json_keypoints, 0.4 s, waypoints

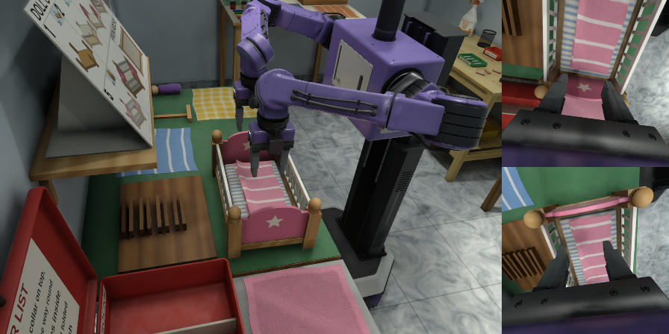R 460 88 217, -1 0 -100, -100 8 1, 55. L 474 281 218, 0 0 -100, -100 7 0, 55. Base. Camera 732 934 793, -24 -73 -63, -96 27 5
{"right": {"points": [461.2, 88.3, 337.2, 497.8, 85.5, 216.9, 422.9, 91.2, 217.5]}, "left": {"points": [474.4, 280.9, 337.7, 436.7, 283.6, 217.8, 511.7, 278.4, 217.6]}, "base": [0.0, 0.0, 0.000]}

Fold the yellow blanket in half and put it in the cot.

{"right": {"points": [462.0, 87.3, 337.0, 498.6, 84.5, 216.8, 423.7, 90.3, 217.3]}, "left": {"points": [475.3, 280.0, 337.3, 437.6, 282.9, 217.4, 512.6, 277.6, 217.3]}, "base": [-0.1, 0.0, -0.115]}
